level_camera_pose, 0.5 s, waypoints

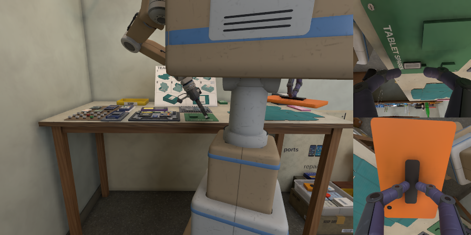R 489 90 754, 0 100 0, -80 0 -60, 10, tips 0 -13 144, 0 14 145. L 143 206 859, 51 86 -1, 1 0 100, 37, tips 0 27 130, 0 -26 131. Base. Camera 1029, 0 25 97, 100 -1 0
R622523438500600500420500440010t500500500i500500500 L536551465551586499501500600037t500500500i500500500 B500500500

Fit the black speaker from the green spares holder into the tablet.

R622523438500600500420500440000t500536475i500451458 L538555465547588499501500600037
